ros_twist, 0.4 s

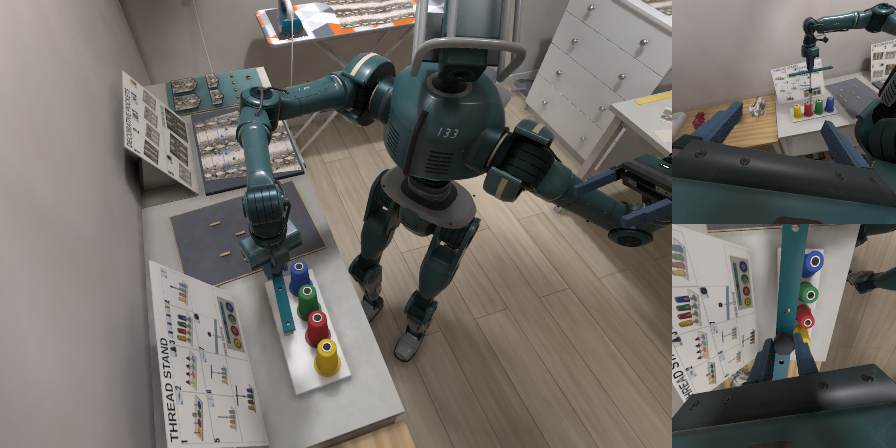R 549 -66 337, 0 0 -100, -96 28 0, 26. L 172 386 550, 78 -54 -33, -63 -68 -38, 110. Base. Camera 830 314 1080, -48 -38 -79, -63 77 1

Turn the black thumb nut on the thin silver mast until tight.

right_twist: {linear: {x: 0.000, y: 0.000, z: 0.000}, angular: {x: 0.00, y: -0.01, z: 0.86}}
right_gripper: {position: 0.041}
left_twist: {linear: {x: 0.000, y: 0.000, z: 0.000}, angular: {x: 0.00, y: 0.00, z: 0.00}}
left_gripper: {position: 0.110}
cmd_vel: {linear: {x: 0.000, y: 0.000}, angular: {z: 0.000}}
